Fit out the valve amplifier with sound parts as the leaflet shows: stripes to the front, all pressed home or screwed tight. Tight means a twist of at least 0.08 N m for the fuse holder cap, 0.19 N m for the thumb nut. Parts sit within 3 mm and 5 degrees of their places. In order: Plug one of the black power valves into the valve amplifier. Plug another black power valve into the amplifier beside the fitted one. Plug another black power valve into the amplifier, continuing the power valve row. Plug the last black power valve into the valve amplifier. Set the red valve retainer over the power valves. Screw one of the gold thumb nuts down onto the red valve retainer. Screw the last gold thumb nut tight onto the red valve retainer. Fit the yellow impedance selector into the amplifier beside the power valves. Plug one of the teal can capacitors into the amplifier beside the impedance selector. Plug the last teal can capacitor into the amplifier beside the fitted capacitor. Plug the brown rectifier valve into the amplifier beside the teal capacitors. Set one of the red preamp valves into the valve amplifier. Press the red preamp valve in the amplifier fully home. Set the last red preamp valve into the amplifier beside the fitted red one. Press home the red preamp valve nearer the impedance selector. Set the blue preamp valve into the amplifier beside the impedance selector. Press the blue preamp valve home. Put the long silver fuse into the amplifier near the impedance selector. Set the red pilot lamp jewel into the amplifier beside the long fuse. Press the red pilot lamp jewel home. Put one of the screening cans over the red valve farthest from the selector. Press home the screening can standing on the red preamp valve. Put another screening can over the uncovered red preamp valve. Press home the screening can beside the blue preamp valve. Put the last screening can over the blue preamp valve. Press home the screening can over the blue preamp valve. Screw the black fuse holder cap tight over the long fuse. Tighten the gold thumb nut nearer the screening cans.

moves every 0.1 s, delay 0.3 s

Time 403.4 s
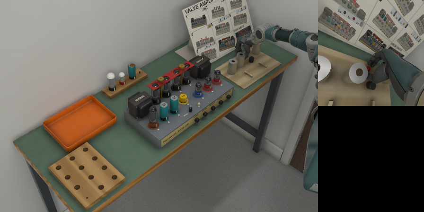C544 R602784636501600501453500589024t515527624i523567625m506566625r490540566l479539560e651708546

Rt500505500i500495500m500495500
Rt500505500i500495500m500495500
Rt500501500i500499500m500495500
Rt500505498i500498499m500499499
Rt501510497i499497498m500498498r500500499l500501498
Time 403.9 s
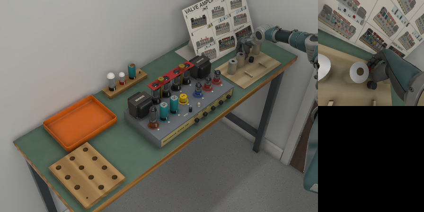C544 R602785636501600501454500589014t515530625i524560626m506559626r490540566l479539560e650709546

R500499497t501515496i499495498m499496497r500500497l500500497
R500490497i499494498
R499479497t501512497r500500497l501500497
R497465493m500495498r500500497
R494457487t501510497l501501498
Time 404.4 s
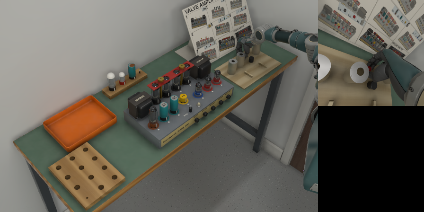C544 R602785636501600501454500589011t515533624i524560625m506557625r490540564l479539557e650709546

R489457478r500500497l500500498
R482462470
R478468464r500501497l500500498
R475472461
R475477458
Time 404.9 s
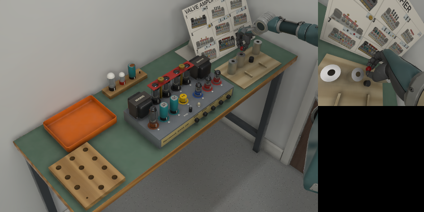C544 R598766630501600501454499589010t515533624i524560625m506557625r490540560l479540554e659701544

R474480457r499501498l500501499
R473483456
R473485456
R473487455i498493498r500502499l500501499
R472489455
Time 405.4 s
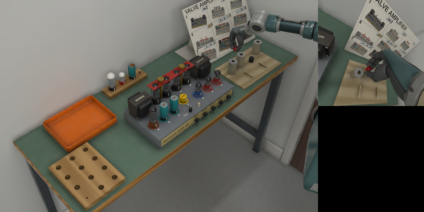C544 R585753608501600502454499589010t515533624i524560625m506557625r490541557l479540552e666695542

R472492455
R472494455
R472495454
R472497454
R472500454e476510507
